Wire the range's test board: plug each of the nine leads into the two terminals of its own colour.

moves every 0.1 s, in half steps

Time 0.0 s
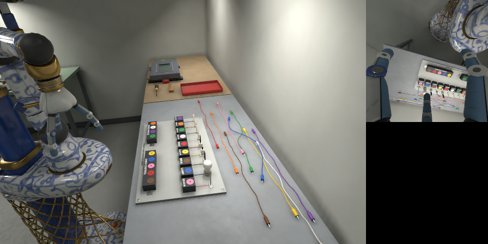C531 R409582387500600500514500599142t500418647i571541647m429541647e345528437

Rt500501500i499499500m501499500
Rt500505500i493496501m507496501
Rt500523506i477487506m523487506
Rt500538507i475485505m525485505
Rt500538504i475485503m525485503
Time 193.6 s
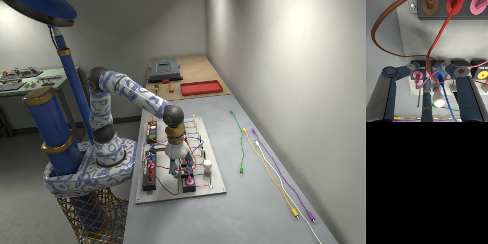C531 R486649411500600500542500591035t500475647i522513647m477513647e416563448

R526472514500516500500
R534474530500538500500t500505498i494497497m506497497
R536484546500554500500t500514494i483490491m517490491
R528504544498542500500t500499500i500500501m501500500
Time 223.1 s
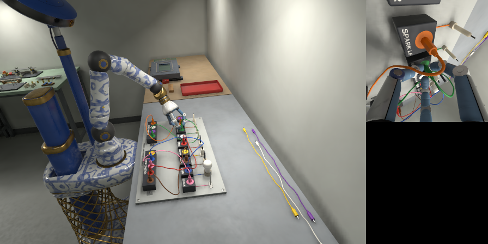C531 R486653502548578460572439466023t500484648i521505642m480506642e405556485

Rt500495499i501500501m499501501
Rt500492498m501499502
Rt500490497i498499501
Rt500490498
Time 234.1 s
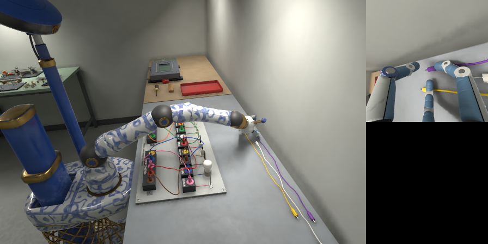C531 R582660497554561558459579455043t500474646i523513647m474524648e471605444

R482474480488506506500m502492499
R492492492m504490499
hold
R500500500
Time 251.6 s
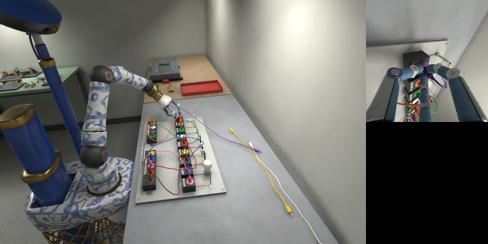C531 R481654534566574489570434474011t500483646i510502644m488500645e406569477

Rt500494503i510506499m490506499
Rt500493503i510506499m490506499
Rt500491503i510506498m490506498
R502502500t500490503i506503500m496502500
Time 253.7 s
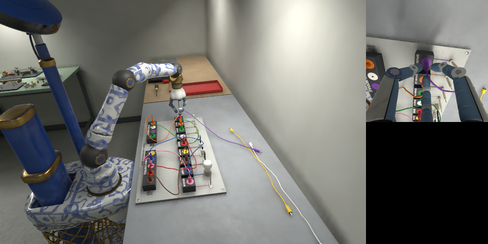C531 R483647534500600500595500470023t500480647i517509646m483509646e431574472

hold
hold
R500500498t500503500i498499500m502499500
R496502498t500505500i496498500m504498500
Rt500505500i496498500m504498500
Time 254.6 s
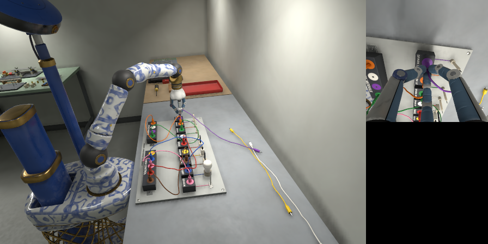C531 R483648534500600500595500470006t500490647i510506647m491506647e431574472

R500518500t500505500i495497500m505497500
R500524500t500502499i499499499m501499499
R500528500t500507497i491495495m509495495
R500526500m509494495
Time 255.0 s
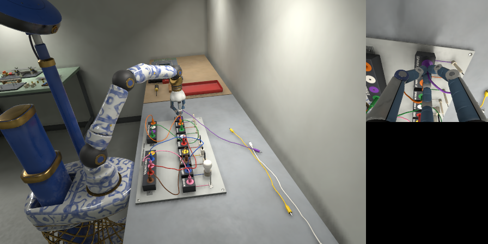C531 R483651534500600500595500470003t500492647i509505646m492505647e431574472

Rt500507497
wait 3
R502510500t500505497i493496496m507496496
R502504500t500498499i499500499m500500499
R502500500t500490500i506504500m493504500
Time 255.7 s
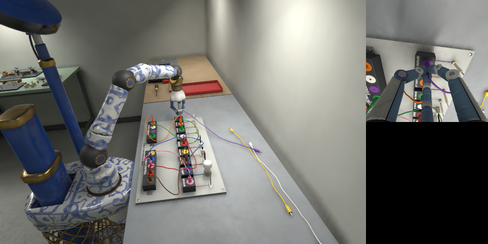C531 R483650534500600500595500470003t500491647i509505646m491505646e431574472

R500496500t500488500i508506500m491506500
R502478498t500490500i509506500m490506500
R506454494500498500500i505503500m495503500
R522428484496482496500t500499500
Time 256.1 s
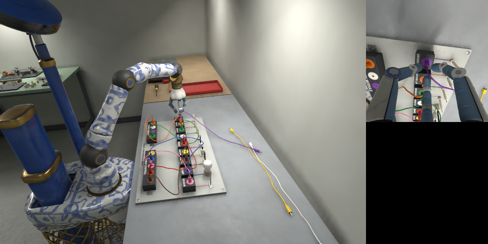C531 R483646533500600500596500470025t500479646i518510646m482510646e431574471

R540410472492464490500
R562414454486446486500
R582430438482432484500
R594452430476424486500
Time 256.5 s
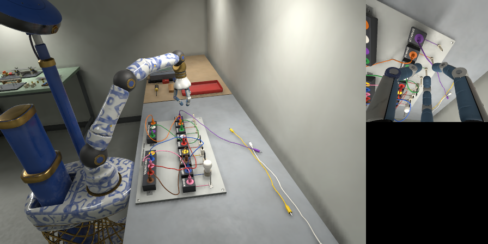C531 R495629524510599494599491506026t500479646i518510646m482510646e433574469

R596470426472422486500
R594484428466422488500
R590492432464422490500
R588500434460424494500
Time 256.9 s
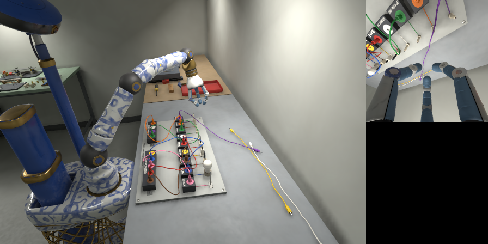C531 R515624509525595482579491560026t500479646i518510646m482510646e439577467

R588504434458426498500
R588510436454426500500
R586514436452428502500
R586520436448430506500
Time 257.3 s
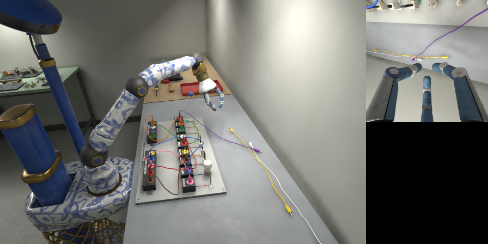C531 R532625497536589471543511589026t500479646i518510646m482510646e446581465

R588526436446434510500
R588536436446436512500
R588544436444436514500
R586560434442440518500
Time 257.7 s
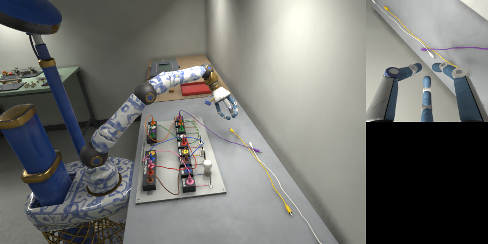C531 R552632481547578458491552585026t500479646i518510646m482510646e454589464

R584576438442444520500
R570588446448452518500
R552590458458462514500
R532580474472474510500
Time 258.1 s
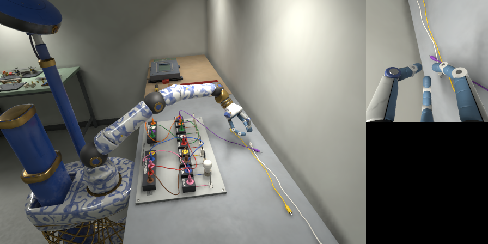C531 R567648469553567448458574553026t500479646i518510646m482510646e462600464

R520562486484486506500
R508536494494494502500
R502514498
hold
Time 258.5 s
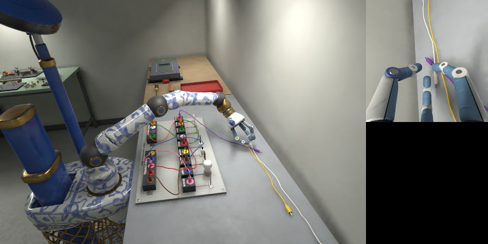C531 R570657467555565447453576544026t500479646i518510646m482510646e464603464

hold
R512504488500502498500
R524508476500504498500
R530516470500504500500
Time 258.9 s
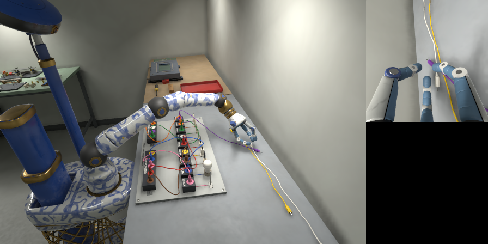C531 R571657466555564446454577545026t500479646i518510646m482510646e465606463

R526522474500504500500
R518528484
R510532492500502498500
R504530498
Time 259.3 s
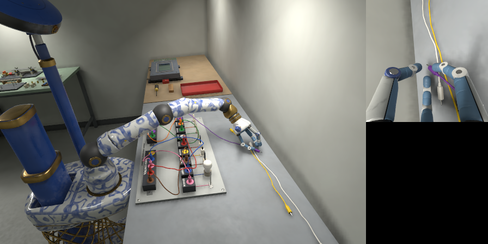C531 R576663461553564445456577546026t500479646i518510646m482510646e469614462

R500526500
R500520500
R500514498
R500512498i500502501
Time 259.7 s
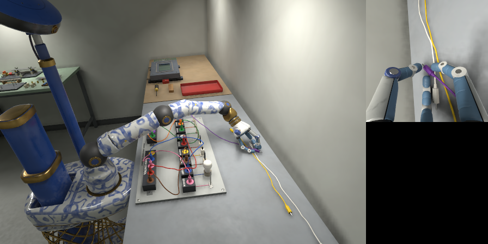C531 R576667461554564445456577546024t500479646i518508645m482509646e469615462

Ri500504502m500502501
R502508498
Ri500506503m500504502
Ri501507503m500505502
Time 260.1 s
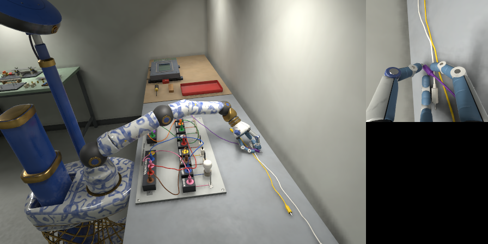C531 R576667461554564445456577546023t500479646i517506645m482507646e469615463

Ri501508502
Ri501509502m500506501
R502504498500500502500i501509502m500507501
R492484504502496504500i501510502
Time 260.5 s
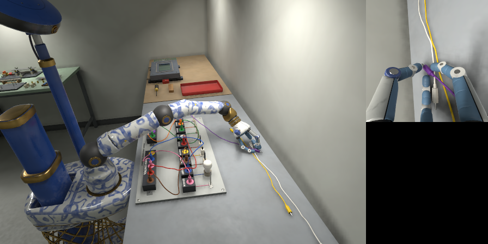C531 R576667461554564445456577546023t500479646i517507646m482508646e469615462

R482464512504490506500
R472450520506486508500i502507501m499502500
R470452522508484510500i501498500m499498500
R480470514506488506500i500495499m500497499
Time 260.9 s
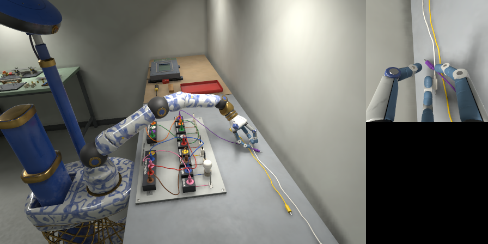C531 R572660464555568451449573545029t500479646i518516648m482514647e464601460

Ri499495499
Ri499497499m500498500
R500500500m500499500
hold
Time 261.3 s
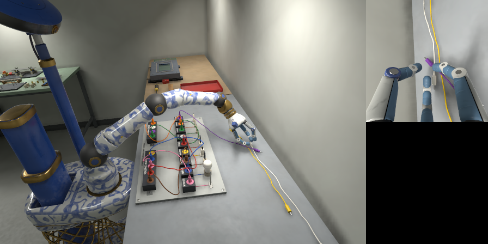C531 R570657465555570454446572544026t500479646i518511647m482511647e463599459

R502500498
R512502490
R524508482
R528518478
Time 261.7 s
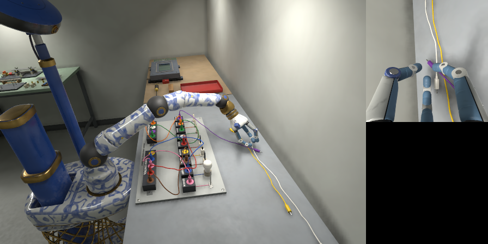C531 R574658463555570454446572544026t500479646i518511647m482510647e465601459

R524524480500502500500
R514528488
R506530494
R502526498
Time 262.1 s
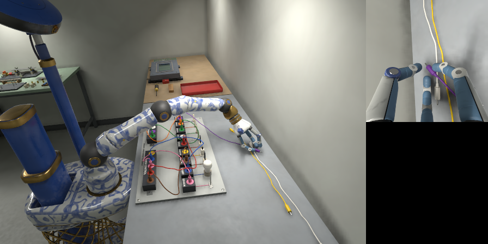C531 R576664461555570454447572545026t500479646i518511647m482510647e468607458

R500524500
R500520500
R500514500
hold
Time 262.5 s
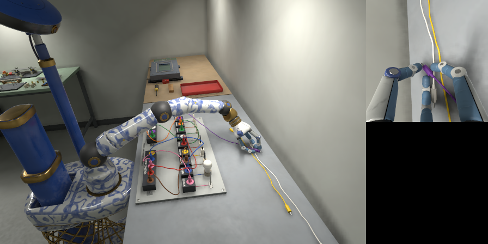C531 R576667461555570454447572545023t500479646i517507645m482508646e468608458

R502510498
Ri501505502m500504501
Ri501506502
Ri501507502m500505501
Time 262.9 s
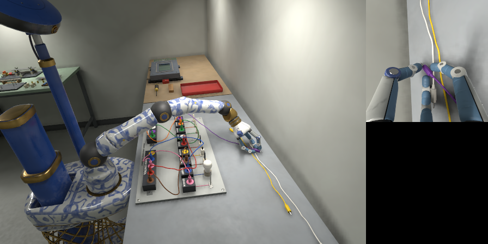C531 R576667461555570454447572545023t500479646i517506645m482507646e468608458

Ri501508502m500506502
Rt500502500i489497500m501502501
Ri480491490m507499501
Rt500501500i479491489m521491489
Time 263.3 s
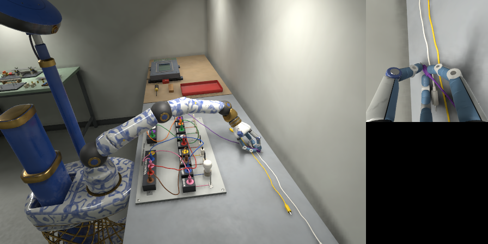C531 R576667461555570454447572545013t500481646i508502643m484504646e468608458

Ri481492486m521493487
Ri478494484
R500500500i476498484
Ri476500484m519496489
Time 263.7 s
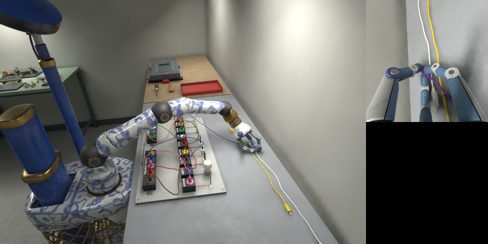C531 R577668461555570454447572545012t500481647i507497641m485502644e468608458

Ri477501485
Rt500501500i478501486
Rt500502500
hold
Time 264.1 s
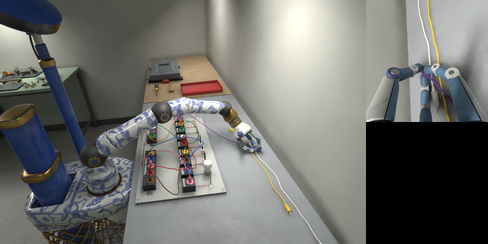C531 R577668461555570454447572545012t500481647i507497640m485502644e468608458

hold
hold
hold
Rt500496500i484501493m520496492
Rt500495500i478502490
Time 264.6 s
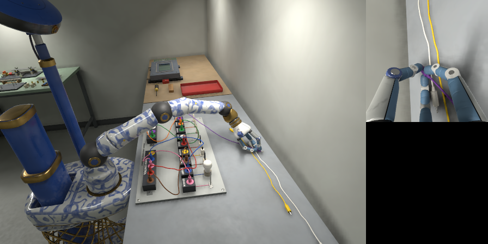C531 R577668461555570454447572545012t500481647i507497641m485502644e468608458

Rt500494500i476505489
Rt500499500i475504487m520497491
Rt500502500m522496490
R500502500t500503500i477501486
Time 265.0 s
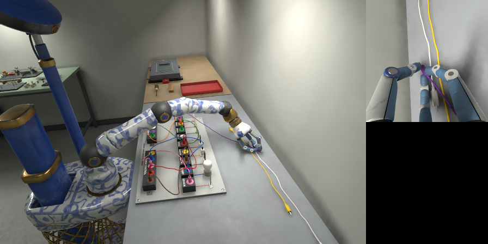C531 R576668461555570454447572545014t500478647i505501642m483502646e468608458

hold
hold
hold
R488490496
R474480492500498500500
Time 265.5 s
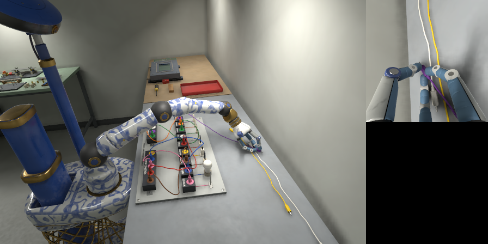C531 R576668461555570454447572545013t500479647i505501642m483502646e468606458

R448476484500494500500
R426486476500490502500
R416498472500490502500
R422510474500492502500
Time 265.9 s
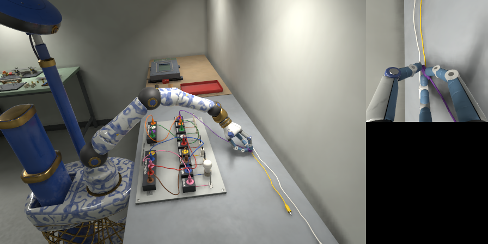C531 R565664457558569457445572542013t500479647i504502642m482503647e457587455

R442520480500496502500
R464522488500498502500
R484516496
hold
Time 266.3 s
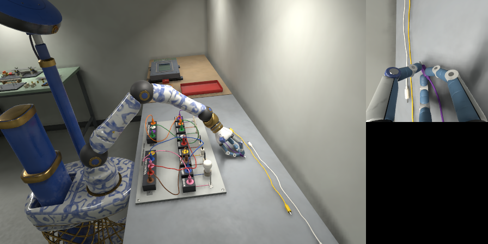C531 R555667454559569459443572540013t500479647i504502642m482502647e452581455

hold
hold
Rt500498500i512507501m490506500
Ri510506499m489507499
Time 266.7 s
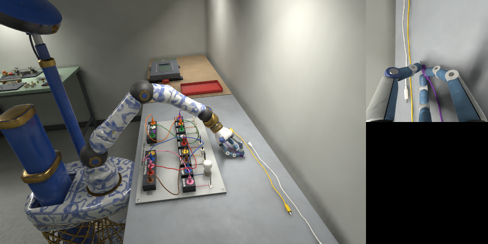C531 R554668454559569459443572540015t500479647i505504642m481501646e452581455

R500502500i511506499m490507498
Ri511506499m487509500
Ri514508502m488510503
Ri519512505m492509505
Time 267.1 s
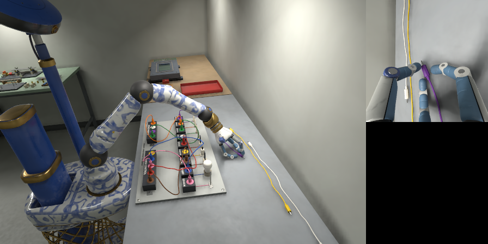C531 R554667454559569459443572540032t500477647i517509640m471505644e452581455

Ri520514507m503505505
Ri513513506m512502503
Ri505512505m515501502
hold
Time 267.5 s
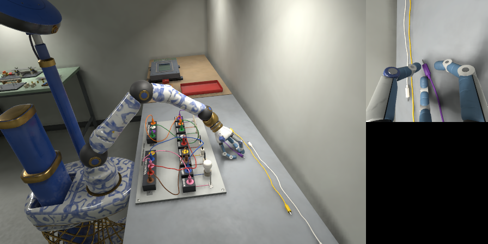C531 R554667454559569459443572540034t500477647i525511643m476506647e452581455

hold
Ri495503502m490499499
Ri492505503m485497497
Ri488507503m483495496
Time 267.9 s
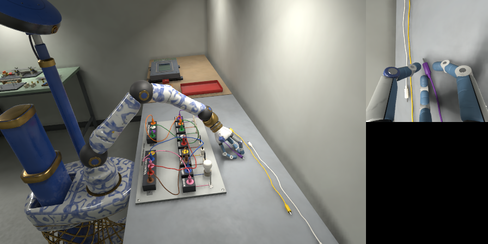C531 R554667454559570458443572539030t500477647i520508643m476503646e452581455

R502504500t500502500i503506503m504506500
R500492508500504498500i501504503m509510502
R498480516498512496500t500502500i502503502m509509502
R494470524490532490500i502503501
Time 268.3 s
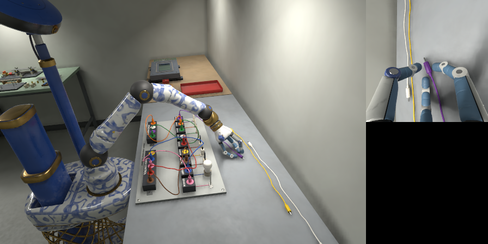C531 R554665455558569456445573541028t500479647i519510646m479510647e452582456

R494468528482550484500t500507498i493496497m508497497
R494474534480554482500t500501500i499500500m503499500
R492482532484546484500t500499500
R492490520490528490500
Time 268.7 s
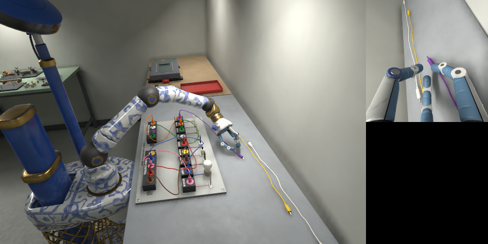C531 R551660461545557431468582547023t500481646i517510646m483510646e456594469

R496496508496512496500
Rt500499500
hold
R502500496
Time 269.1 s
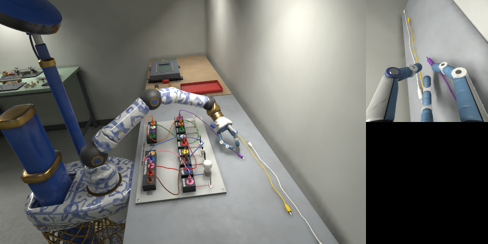C531 R551659462542555428472584548025t500479646i518510646m482510647e457597470

R508500482
R514500468
R516506464498500500500
R516512468
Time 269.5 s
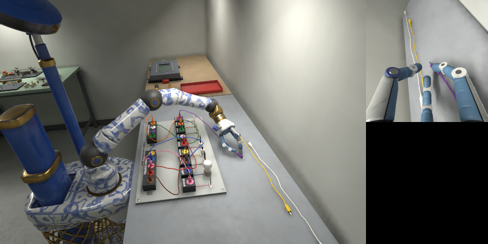C531 R553659456542555427472584547025t500479646i518510646m482510647e458597468

R512524480
R506528490
R500528496
R500526498
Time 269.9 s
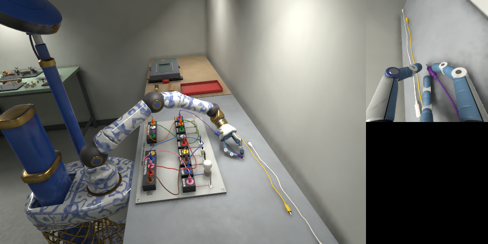C531 R555665453542554427473584547025t500479646i518510646m482510647e460600468

R500522498
R500514500
R500512498
Rm499505501
Ri501506502
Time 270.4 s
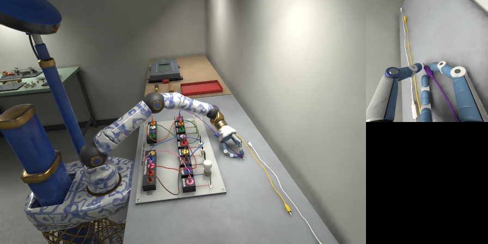C531 R555667454542554427473584547022t500479646i517506645m483505646e460601468

Rm499507501
Rt500498500i488497500m511498500
Ri480493491m520493491
Ri483494491m518494491
Ri487498493m513499493
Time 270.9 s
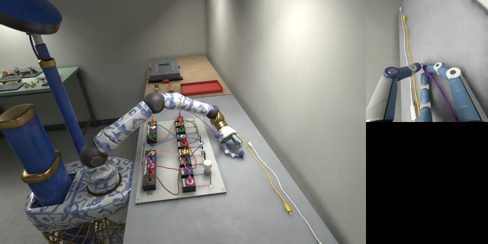C531 R555668453542554427472584547014t500478646i511501644m488500644e460601468

Ri488501495m512502495
hold
hold
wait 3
Ri479496489m521496489
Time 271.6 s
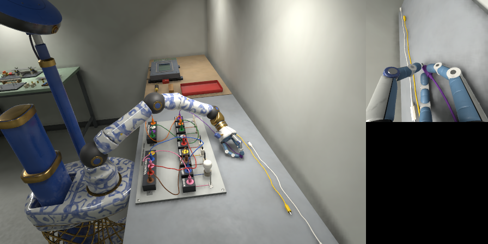C531 R555668453542554427473584547015t500478646i511501644m488501644e460601468

Ri478495487m522496488
Ri478496488
Ri479497488m521498489
hold
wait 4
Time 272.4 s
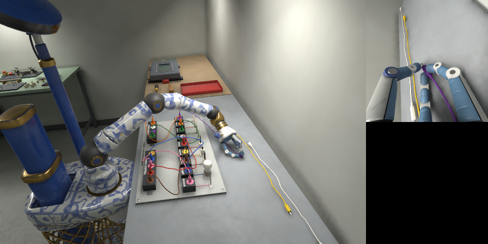C531 R555668453542554427472584547014t500478646i511500644m489500644e460601468

R494478502
R484454506500500498500
R472426512504502488500
R462406516508502478500
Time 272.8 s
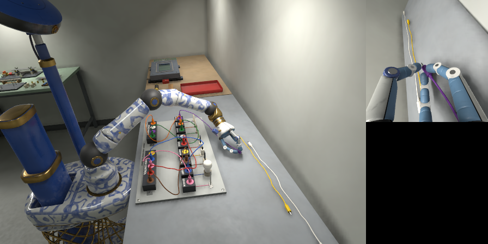C531 R553662454543554427474584547014t500478646i511500644m489500644e456595468

R450392520512502468500
R442386522516504462500
R436388526520506458500
R432390528524506456500
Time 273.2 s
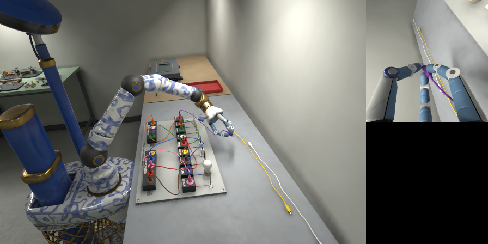C531 R541636459556548433499582558014t500478646i511500644m489500644e439576466

R428394530530506454500
R422398532534506452500
R416404534540508454500
R412410538546510456500
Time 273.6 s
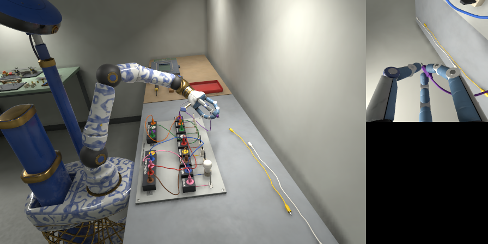C531 R527617465568543440523565572014t500478646i511500644m489500644e419562457

R406416540550510458500
R402422542552510460500
R398428544556512466500
R396432546560512470500
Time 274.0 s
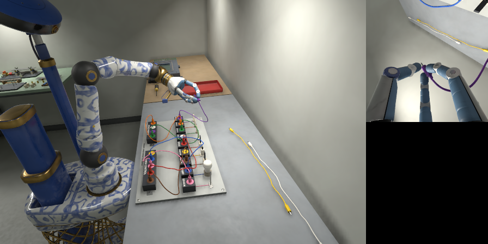C531 R504598475578542453543519588014t500478646i511500644m489500644e404555443

R396432548564514474500
R394434546564516478500
R394438548566518482500
R392442550566518486500
